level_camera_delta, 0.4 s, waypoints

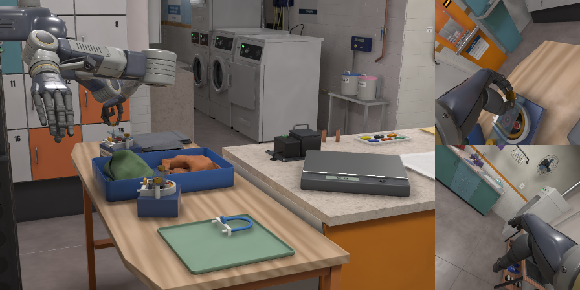R -316 274 1110, 11 94 -32, 41 -34 -84, 96, tips 15 -12 123, 21 106 124, 4 106 125, -13 107 122, -28 104 102. L -460 541 2417, 0 100 0, 100 0 1, 19, tips 15 -29 124, 24 -64 125, 7 -63 125, -10 -43 56, -22 -42 51. Base. Camera 699, 0 26 97, 100 -1 0

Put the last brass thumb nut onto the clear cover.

R500500499500500500500 L501501499500501500485t503488497i498508497m499503499r501501500l501501500 B500499500
